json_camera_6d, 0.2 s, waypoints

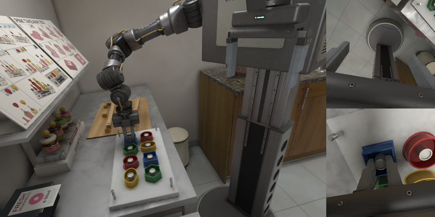R -153 130 802, 9 90 43, 98 -15 12, 20. L 193 -68 356, 8 90 44, -61 -30 73, 110. Base. Camera 506, -8 -90 -44
{"right": {"position": [-0.153, 0.130, 0.802], "rotation": [-0.179, -0.414, 0.893, 0.980, -0.155, 0.125], "gripper": 0.020}, "left": {"position": [0.193, -0.068, 0.356], "rotation": [-0.788, 0.328, -0.521, -0.610, -0.300, 0.733], "gripper": 0.110}, "base": [0.000, 0.000, 0.000]}

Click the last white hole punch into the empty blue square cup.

{"right": {"position": [-0.153, 0.139, 0.806], "rotation": [-0.178, -0.414, 0.893, 0.980, -0.153, 0.125], "gripper": 0.000}, "left": {"position": [0.193, -0.068, 0.356], "rotation": [-0.788, 0.327, -0.521, -0.610, -0.301, 0.733], "gripper": 0.110}, "base": [0.000, 0.000, 0.000]}
